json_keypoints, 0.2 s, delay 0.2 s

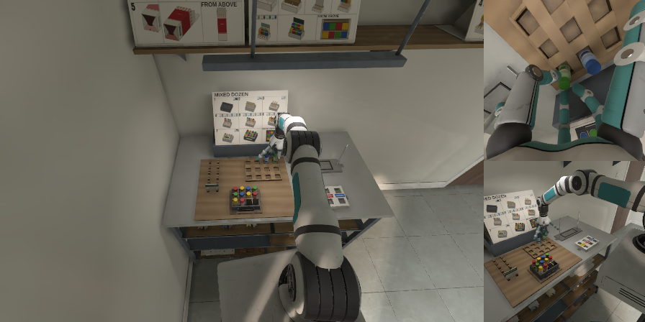R 760 -161 86, 0 0 -100, 99 -12 0, 29, tips 0 -22 146, 112 -37 130, 13 19 146, -14 19 146, -113 -36 129. Base. Camera 21 173 961, 63 -11 -77, -17 -99 0
{"arm": {"points": [760.2, -160.5, 205.9, 735.5, -157.8, 86.0, 784.6, -163.9, 85.9], "thumb": [0.0, -22.0, 145.9], "index": [112.2, -36.5, 129.7], "middle": [13.3, 18.5, 146.2], "ring": [-13.8, 18.8, 145.8], "little": [-112.6, -36.4, 129.4]}, "base": [0.0, 0.0, 0.000]}

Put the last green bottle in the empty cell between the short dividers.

{"arm": {"points": [760.7, -160.3, 203.0, 741.2, -158.2, 83.0, 780.3, -163.1, 83.0], "thumb": [0.0, -15.6, 146.5], "index": [112.5, -36.6, 129.4], "middle": [9.7, 13.6, 146.6], "ring": [-11.2, 15.5, 146.1], "little": [-112.7, -37.3, 129.3]}, "base": [0.1, 0.0, 0.000]}
